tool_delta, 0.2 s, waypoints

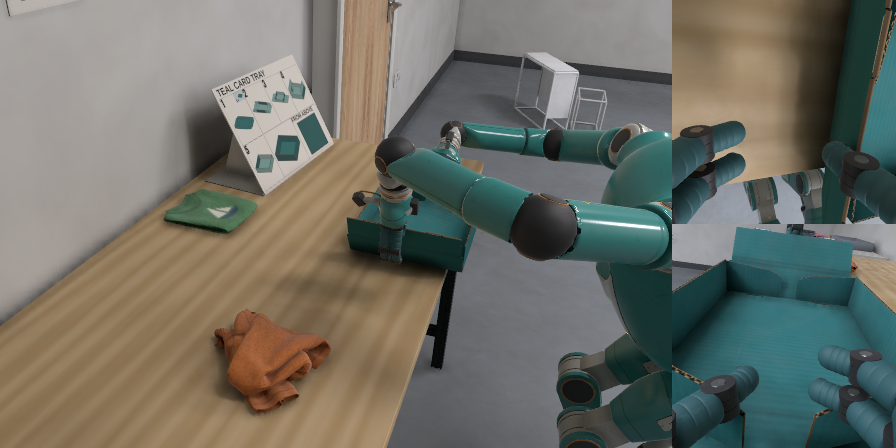R 279 686 1466, -31 24 -92, -95 -17 28, 34, tips 0 -25 144, 12 30 147, -12 23 145. L 143 643 1085, 11 94 32, 30 -34 89, 49, tips 0 33 145, 12 -32 146, -12 -33 147. Base. Camera 1548, 2 48 87, 100 -3 0

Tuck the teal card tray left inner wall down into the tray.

R495499503500500501509t500495501i500500500m500506502 L501519499500500500501t500501501i500500500m500499500 B500500500
